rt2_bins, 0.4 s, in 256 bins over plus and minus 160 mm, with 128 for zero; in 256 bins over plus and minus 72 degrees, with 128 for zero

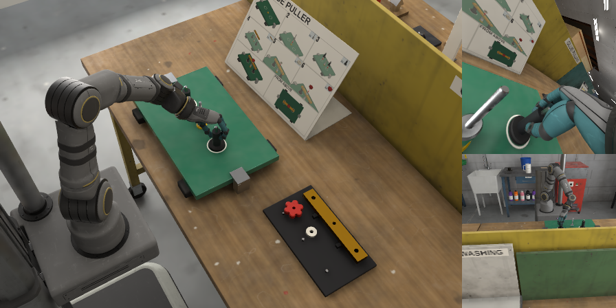R 452 81 92, 18 -16 -97, 70 -67 24, 18, tips 13 22 104, 17 53 106, 3 54 105. Base. Camera 30 -715 1176, 31 52 -79, 86 -51 0

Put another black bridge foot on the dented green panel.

0 128 128 136 128 128 128 177 126 116 131 128 137 131 128 133 129 128 128 128
